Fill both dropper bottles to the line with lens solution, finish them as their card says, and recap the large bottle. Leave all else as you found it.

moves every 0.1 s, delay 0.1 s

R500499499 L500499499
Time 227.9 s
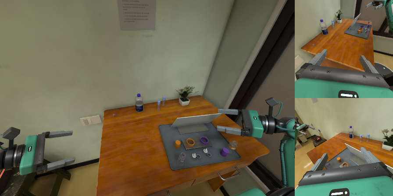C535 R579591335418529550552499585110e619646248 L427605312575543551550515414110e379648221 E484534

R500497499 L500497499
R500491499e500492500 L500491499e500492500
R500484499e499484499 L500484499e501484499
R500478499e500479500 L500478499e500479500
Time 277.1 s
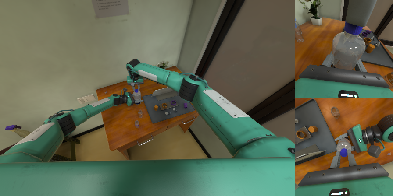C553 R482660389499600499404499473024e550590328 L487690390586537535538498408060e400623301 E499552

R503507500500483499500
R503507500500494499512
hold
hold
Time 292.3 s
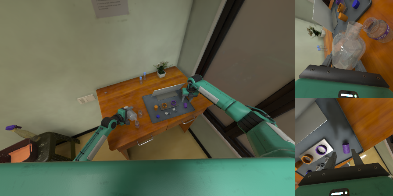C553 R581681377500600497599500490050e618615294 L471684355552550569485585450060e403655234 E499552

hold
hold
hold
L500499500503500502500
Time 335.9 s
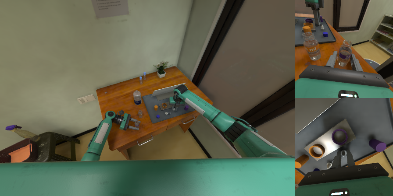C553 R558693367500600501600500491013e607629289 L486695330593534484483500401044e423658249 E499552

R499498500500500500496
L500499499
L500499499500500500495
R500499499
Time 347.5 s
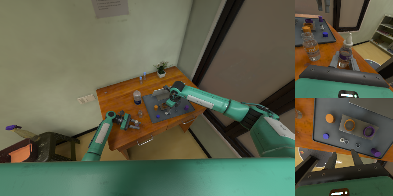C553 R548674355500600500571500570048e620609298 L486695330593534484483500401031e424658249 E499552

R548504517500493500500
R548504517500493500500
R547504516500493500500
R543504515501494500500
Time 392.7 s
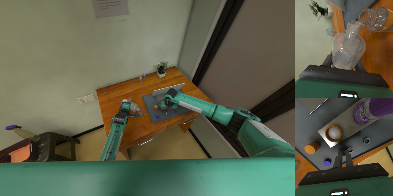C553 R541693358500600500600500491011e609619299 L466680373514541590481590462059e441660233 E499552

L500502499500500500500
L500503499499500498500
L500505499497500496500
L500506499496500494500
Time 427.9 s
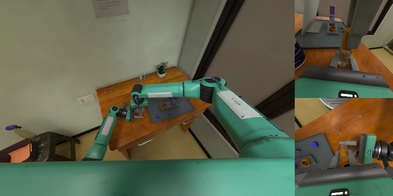C553 R488677352500600499400500495027e572594326 L491695351594534505505500400030e431656259 E499552

R500499499501547500500e501513495
R500499499500552500500
R500499500500553500500
R500499500501553499500
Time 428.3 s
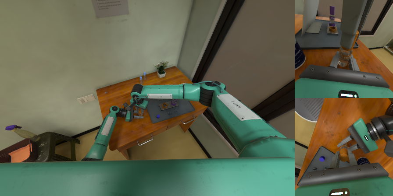C553 R488677352499600500415500553027e573598325 L492694351594534505505500400030e431656259 E499552

R500499500501553499500
R501499499500553499500
R501499499500553499500
R501499499500553499500
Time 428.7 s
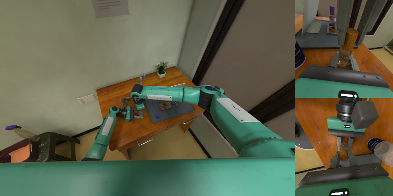C553 R488677353499600500480500598027e573603322 L492694351594534505505500400030e431656259 E499552

R501499499500553499500
R501499499500553499500
R501498498499553499500e497516491
R501498498499553499500
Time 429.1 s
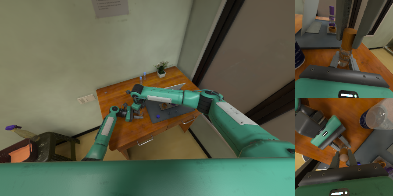C553 R488677353499600501566500576027e573610318 L492695351594534505505500400030e431656259 E499552

R501499497499553500500
R501498497499553500500
R501498497499553500500
R500498497499553500500
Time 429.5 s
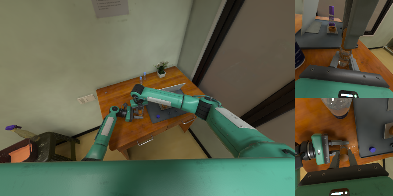C553 R489677354500600501599500514027e573615315 L492695351594534505505500400030e431656259 E499552

R500498497499553500500
R499498497499553500500
R499498496499553500500
R499498496499553500500e489518485
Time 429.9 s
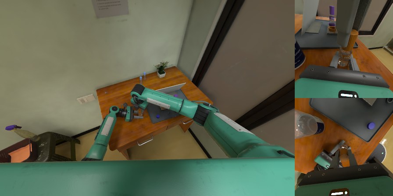C553 R489677354500600501578501438027e571622311 L491695351594534505505500400030e431656259 E499552

R499498496499551500500e488518485
R499498497499541500500
R499498497499530501500
R499498498499517501500
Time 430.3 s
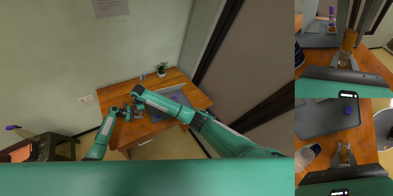C553 R489677353501600501512500401027e567630304 L491695351594534504504500400030e431656260 E499552

hold
hold
L500500500500498500522
hold
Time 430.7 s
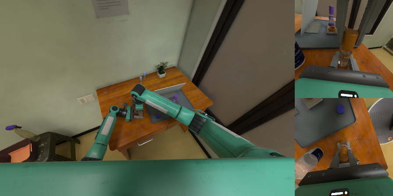C553 R489678353500600500503500400027e567631303 L491695351594534504504500400034e431656260 E499552

hold
hold
R500498499 L500498499
R500494499 L496497499
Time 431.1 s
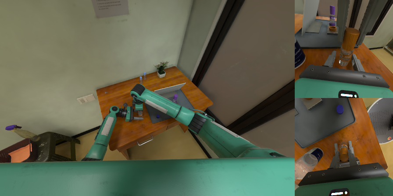C553 R489677353500600500502500400027e566631304 L491695351594534505505500400052e431656259 E499552

R500490499 L490495499
R501482499 L481492498
R502475500 L473489497
R507474503500498500500 L469488497
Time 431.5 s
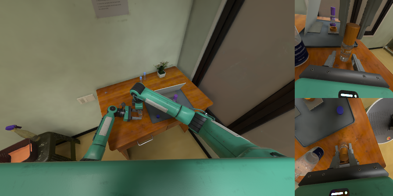C553 R489673353500600500502500400027e567630304 L487693351594534505506500400052e428656258 E499552

R515478507500496499500 L469488498
R529485514500492500500 L472487505500496501500
R541491520500488500500 L478488514500491501536
R546494522500486500500 L488488529499484502500
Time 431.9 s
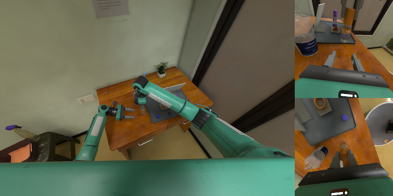C553 R499664357500600500512500401027e577624308 L472687353593535509510500401052e421656256 E499552

R546494523500486500500 L495488541499478502500
R546494523500486500500 L498487545500476502500
R546494523500486500500 L497489542500476501500
R546494522500486500500 L498491532500482501500
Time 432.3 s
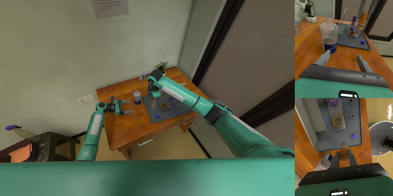C553 R516661366500600500530500405027e587619309 L469683368586537534537500407088e425656258 E499552

R544495521500487500500 L499494520500489500500
R535499517500489500500 L499496509500494500500
R524505512500492500500
R512509506 L500499499
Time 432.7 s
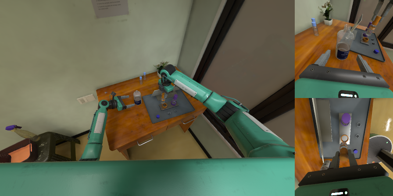C553 R534660375500600500549500413027e598614309 L468680378578537550554500416088e429656259 E499552

R504511501
R500509499
R499506499
hold
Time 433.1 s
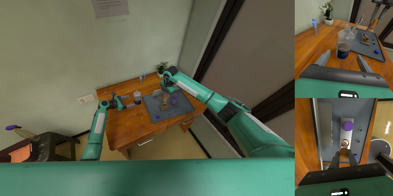C553 R538665377500600500551500414027e599614308 L468680378578538550554500416088e429656259 E499552

R500501498
hold
hold
hold
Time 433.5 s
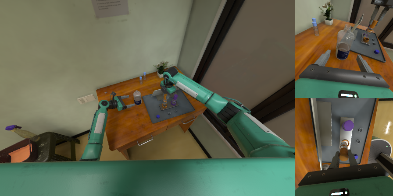C553 R538666377500600500551500414027e599615308 L468680378578538550554500416088e429656259 E499552

L503500502500500500493
L507502504
L514505508500500500493
L519507512
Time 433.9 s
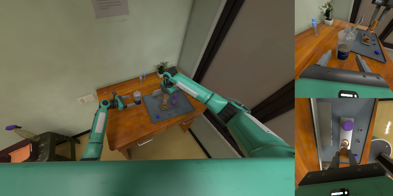C553 R538666377500600500551500414027e599615308 L470681379578537550554500416081e430656260 E499552

L522508515
L523508515
L520507513
L516506510500500500496
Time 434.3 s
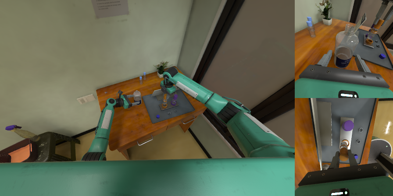C553 R538666377500600500551500414027e599614307 L480685386578537550554500416077e437653268 E499552

R499499499 L513504507
L510504505
L507502504
L504500502
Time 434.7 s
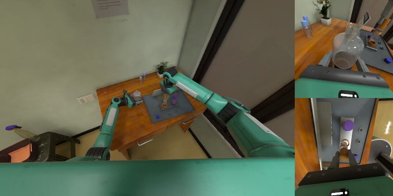C553 R538666377500600500551500414027e599615308 L485688390578537550554500416073e439652271 E499552

L502500500
hold
hold
L499499499501500500493
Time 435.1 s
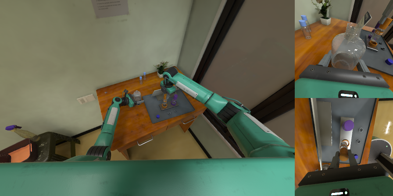C553 R538666377500600500551500414027e599615308 L487688390578538550554500416073e440652272 E499552

hold
hold
hold
hold
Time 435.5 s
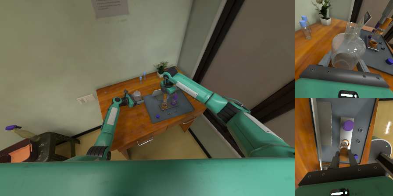C553 R538666377500600500551500414027e599615308 L486688390578537550554500416073e440652272 E499552

L500499499500500500493
hold
L500499499500500500493
hold
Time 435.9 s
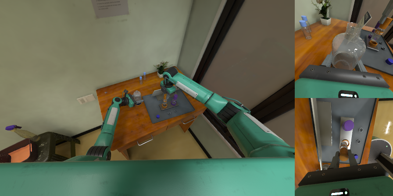C553 R538666377500600500551500414027e599615308 L486688390578537550554500416061e440652272 E499552

hold
hold
L500499499500500500493
L500499499500500500504
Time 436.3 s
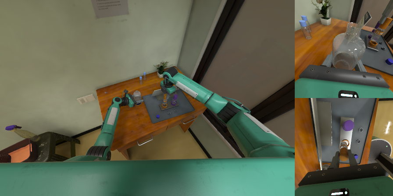C553 R538666377500600500551500414027e599615308 L487688390578537550554500416059e440652272 E499552

hold
hold
hold
hold
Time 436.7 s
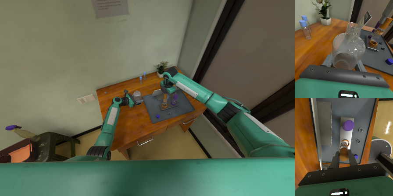C553 R538666377500600500551500414027e599615308 L487688390578537550554500416059e440652272 E499552

R500499499
R501499498
R502500497
R502501497
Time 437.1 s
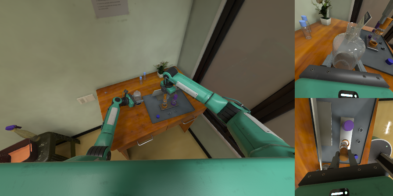C553 R538666376500600500551500414027e600615307 L487688390578537550554500416059e440652272 E499552

R501503498
R500505498500499500500
R500506498
R500506499
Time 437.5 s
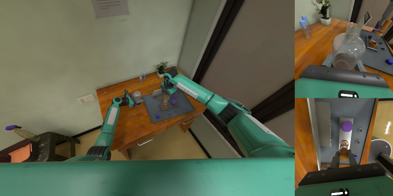C553 R539668376500600500552500414027e600615307 L487688390578537550554500416059e440652272 E499552

R500505499
R500504499 L499499500
hold
hold
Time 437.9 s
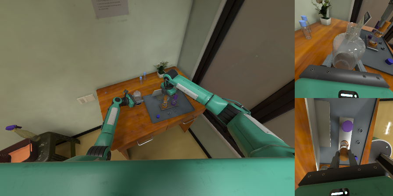C552 R539669376500600500552500415027e600616307 L487689391578537550554500416059e440652273 E499552

hold
R500503499
R500500499
R500495499
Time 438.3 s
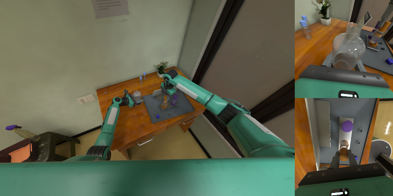C553 R539669376500600500552500415027e600616307 L486688391578537550554500416059e440652273 E499552

R500490499
R500489499
R499491499
hold
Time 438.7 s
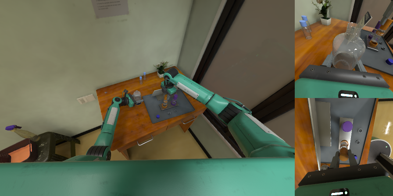C553 R539666376500600500552500415027e600614307 L486688391578537550554500416059e440652272 E499552

hold
hold
R500499498
R499500498
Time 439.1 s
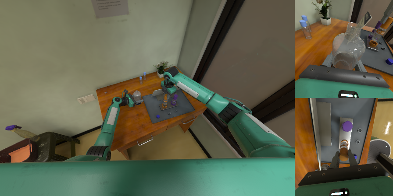C553 R539665376500600500552500415027e600614307 L486688391578537550554500416059e440652272 E499552

R499501497
R499502497
R499504498
R499506498
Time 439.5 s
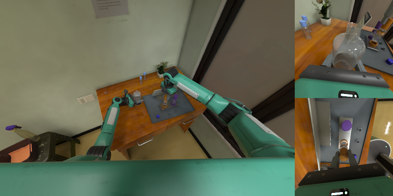C553 R538666375500600500552500415027e600615307 L486688391578537550554500416059e440652272 E499552

R499507498
R499506499
R499504499
R500503499
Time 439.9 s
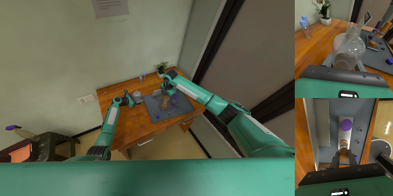C553 R538669375500600500552500415027e600616306 L486688391578537550554500416059e440652272 E499552

hold
hold
hold
R499500499
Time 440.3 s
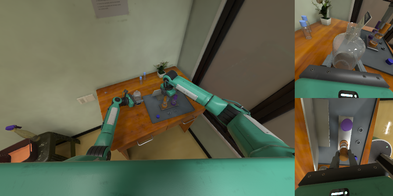C553 R538670375500600500552500415027e600616306 L486688391578537550554500416059e440652272 E499552

R499502499
R500504499
R500505499
R500504499
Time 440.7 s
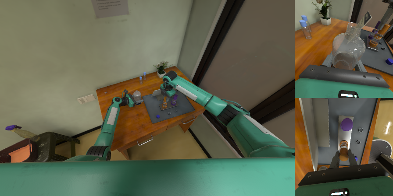C553 R538672375500600500552500415027e599617306 L486688391578537550554500416059e440652272 E499552

R500503499
hold
hold
R499501499500500500516
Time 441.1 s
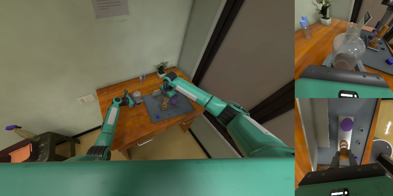C553 R538673375500600500552500415027e599617306 L486688391578537550554500416059e440652272 E499552

hold
hold
R500499499
R500496499
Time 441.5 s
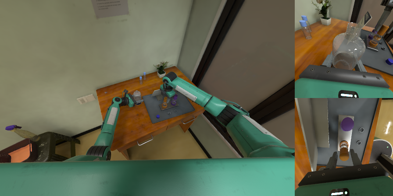C553 R538673375500600500552500415043e599617305 L486688391578537550554500416059e440652272 E499552

R500490499
R499484498500498500500
R498480495500495500500
R493487488500484500500
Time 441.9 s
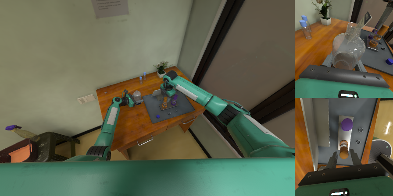C553 R538670375500600500553500415043e600616306 L486688391578537550554500416059e440652272 E499552

R486504477500468500500e502503497
R481517469500457500503
R480521467500454500500
R481521468500455500500
